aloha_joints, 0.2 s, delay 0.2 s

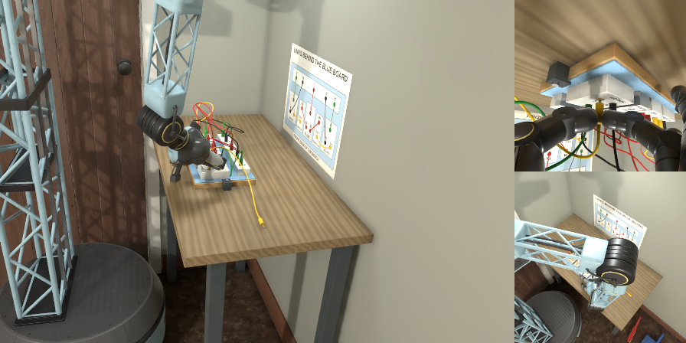R joints 56 87 -1 106 -94 -48 -109, 431 -213 69, 50 57 -65, -76 65 -1, 3, tips 0 -15 159, 30 95 176, 0 11 161, -30 101 174. Torso joints 904. Camera 265 -1342 616, 24 86 -44, 97 -23 8
[0.986, 1.517, -0.020, 1.855, -1.638, -0.839, -1.894, 0.02, 0.000, -0.015, 0.159, 0.030, 0.095, 0.176, 0.000, 0.011, 0.161, -0.030, 0.101, 0.174, 0.904]

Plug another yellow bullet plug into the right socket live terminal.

[0.986, 1.519, -0.020, 1.853, -1.638, -0.839, -1.894, 0.03, 0.000, -0.017, 0.159, 0.030, 0.094, 0.176, 0.000, 0.012, 0.161, -0.030, 0.101, 0.174, 0.904]
